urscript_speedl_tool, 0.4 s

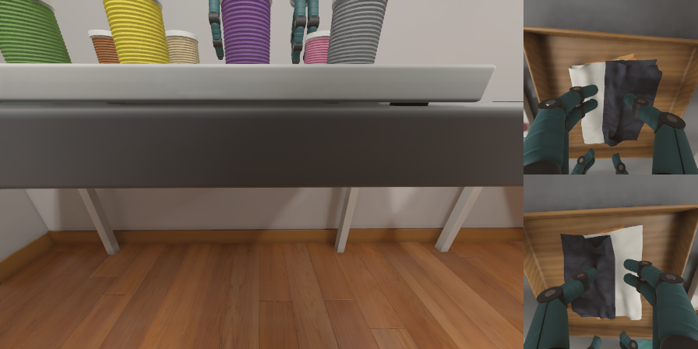R 79 -89 444, 0 100 5, 2 5 -100, 37, tips 0 -28 146, 12 26 147, -12 26 147. L -74 -96 449, 1 100 5, -2 -5 100, 36, tips 0 27 145, 12 -26 146, -12 -26 146. Base. Head 0 23. Camera 3, 0 39 92, 100 0 0

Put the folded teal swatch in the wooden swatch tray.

speedl(in_tool([-0.001, 0.022, 0.001, -0.01, 0.00, 0.00]), a=5) # right
rq_move(192) # right
set_thumb([0.000, 0.006, -0.002]) # right
set_index([0.000, -0.006, -0.001]) # right
set_middle([0.000, -0.005, -0.002]) # right
speedl(in_tool([0.002, -0.022, 0.001, 0.01, 0.00, 0.00]), a=5) # left
rq_move(191) # left
set_thumb([0.000, -0.005, -0.002]) # left
set_index([0.000, 0.005, -0.002]) # left
set_middle([0.000, 0.005, -0.001]) # left
set_base([0.000, 0.000, 0.000])
set_head([0.00, 0.00])
